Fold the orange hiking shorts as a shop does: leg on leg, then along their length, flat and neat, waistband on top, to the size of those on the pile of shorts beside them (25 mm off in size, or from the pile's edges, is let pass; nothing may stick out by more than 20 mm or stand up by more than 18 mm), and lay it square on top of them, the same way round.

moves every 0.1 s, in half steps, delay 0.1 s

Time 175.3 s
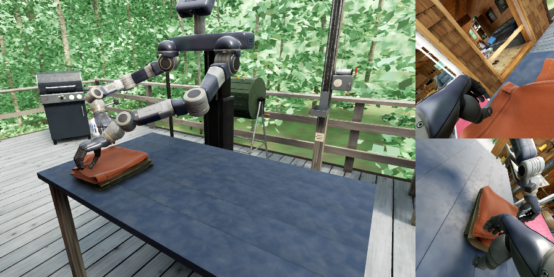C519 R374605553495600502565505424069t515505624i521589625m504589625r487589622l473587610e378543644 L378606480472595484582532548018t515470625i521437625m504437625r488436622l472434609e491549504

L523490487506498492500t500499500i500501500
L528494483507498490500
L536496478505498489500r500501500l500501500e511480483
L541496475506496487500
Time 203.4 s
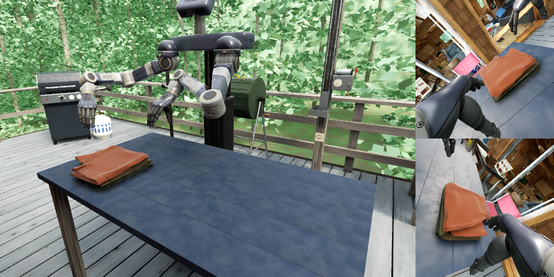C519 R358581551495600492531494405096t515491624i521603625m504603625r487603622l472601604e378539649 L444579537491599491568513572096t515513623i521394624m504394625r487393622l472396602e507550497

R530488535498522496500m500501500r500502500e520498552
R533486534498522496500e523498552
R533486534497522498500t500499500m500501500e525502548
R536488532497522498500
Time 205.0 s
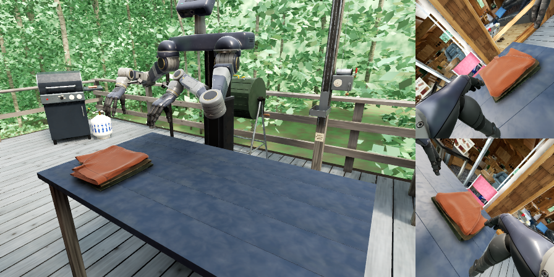C519 R383575574496599486475486404096t515488623i521601626m504606626r487606622l472605602e401544682 L444579537491599491568513572096t515513623i521394624m504394625r487393622l472396602e508550497

R506500502500502500500
hold
R503498499
hold
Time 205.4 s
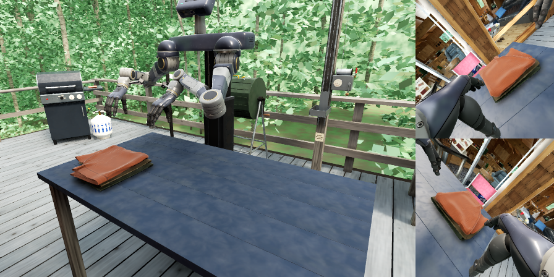C519 R384576574496599486473486405096t515488623i521601626m504606626r487606622l472605602e402544682 L444579537491599491568513572096t515513623i521394624m504394625r487393622l472396602e508550497

hold
hold
hold
hold
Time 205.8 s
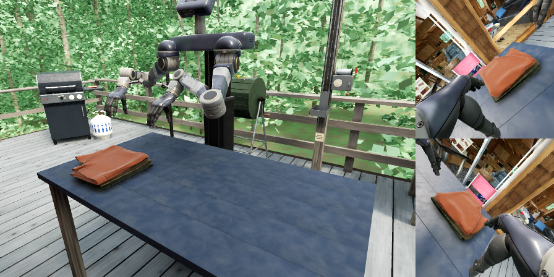C519 R384575574496599486473486405096t515488623i521601626m504606626r487606622l472605602e402544682 L444579537491599491568513572096t515513623i521394624m504394625r487393622l472396602e508550497

hold
hold
hold
hold
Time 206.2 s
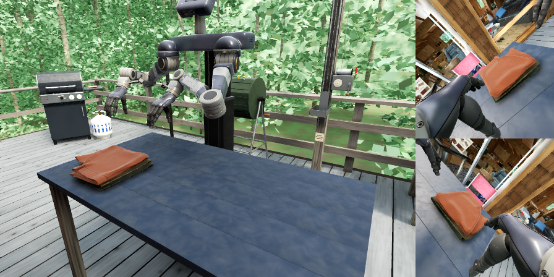C519 R384575574496599487473486405096t515488623i521601626m504606626r487606622l472605602e402544682 L444579537491599491568513572096t515513623i521394624m504394625r487393622l472396602e508550497

done
